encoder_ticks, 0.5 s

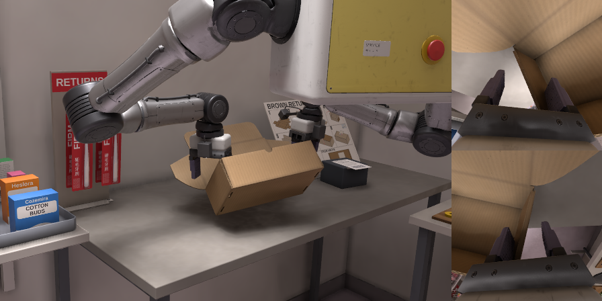R joints 31 29 -50 114 44 -103 31, 426 -129 176, 5 7 -100, 46 -89 -4, 51. L joints 44 40 -72 113 54 -87 28, 406 146 143, 1 -6 -100, -65 -76 4, 74. Torso joints 470. Base. Camera -763 542 496, 91 -34 -23, -34 -94 4
2402,2383,1479,3341,2550,873,2400,51,2544,2498,1224,3339,2657,1059,2363,74,470,0,0,2048

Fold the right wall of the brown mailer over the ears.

2350,2415,1479,3354,2445,1013,2392,44,2548,2485,1192,3326,2518,1089,2352,74,470,0,0,2048
